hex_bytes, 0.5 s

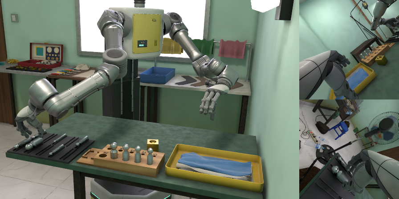R -439 455 1049, 12 92 38, -96 1 29, 40, tips 14 22 134, 26 79 135, 7 79 135, -11 44 71. L 243 375 1110, -25 87 -42, 44 49 75, 93, tips 10 4 133, 25 -106 136, 6 -106 136, -11 -107 132. Base. Camera 1303, 1 28 96, 100 -2 0

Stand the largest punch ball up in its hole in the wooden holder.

8A28109777FC7E980A9D4800800800800800800800800800800800800800800800800800800183800800800800800800800800800800800800800800800
